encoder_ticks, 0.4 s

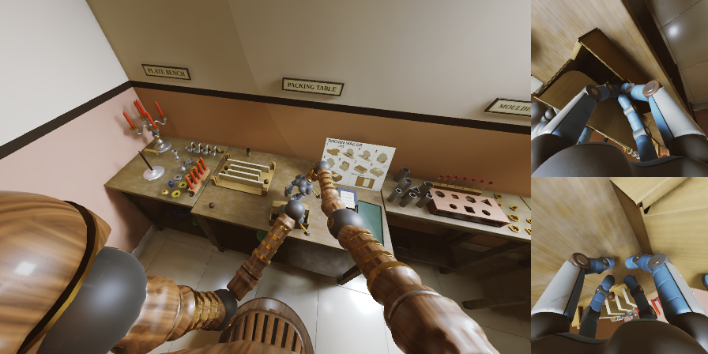R joints -13 47 10 30 22 -82 -108, 784 21 834, -13 48 -87, -30 81 50, 33, tips 0 -26 179, 27 0 179, 0 27 179, -27 0 179. L joints -77 6 50 105 -17 -89 29, 603 6 879, 38 4 -92, -92 -9 -38, 75, tips 0 17 179, 11 0 179, 0 -78 179, -11 0 179. Torso joints 513. Base. Camera 113 19 1755, 64 16 -75, 24 -97 0
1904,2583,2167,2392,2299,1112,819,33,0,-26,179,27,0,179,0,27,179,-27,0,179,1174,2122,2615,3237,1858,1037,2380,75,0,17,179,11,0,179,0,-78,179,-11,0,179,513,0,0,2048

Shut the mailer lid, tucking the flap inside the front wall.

1903,2578,2168,2401,2300,1111,819,34,0,-26,179,28,-1,179,0,27,179,-26,0,179,1220,2220,2659,3193,1847,925,2292,56,0,17,179,8,-1,179,-1,-66,179,-9,-2,178,512,0,0,2048
